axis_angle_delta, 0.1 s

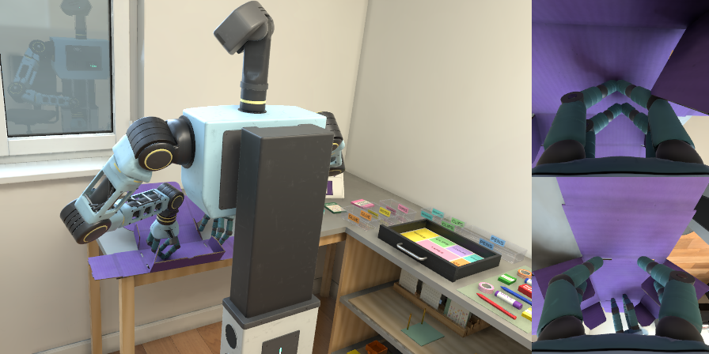R 388 -85 829, 1 37 -93, -100 2 0, 44, tips 19 -30 131, 19 30 131, -19 58 131, -19 -59 131. L 396 93 801, 25 0 -97, 4 100 1, 0, tips 19 1 129, 19 -10 128, -19 -4 128, -19 8 129. Base. Camera -884 557 1542, 79 -52 -32, -52 -85 9

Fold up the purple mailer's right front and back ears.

right position: 0.1 0.0 -0.1; rotation: 0.58 0.71 -0.40 0.1; gripper: 4.4; thumb: 0.0 0.0 0.0; index: 0.0 0.1 0.0; middle: 0.1 0.7 -0.3; ring: 0.1 -0.8 -0.3
left position: -0.1 -0.3 -0.9; rotation: -0.51 -0.66 0.55 0.5; thumb: 0.1 -1.1 -0.6; index: 0.0 0.8 -0.3; middle: 0.0 0.5 -0.2; ring: 0.0 -0.9 -0.5
base: 0.0 0.0 0.0
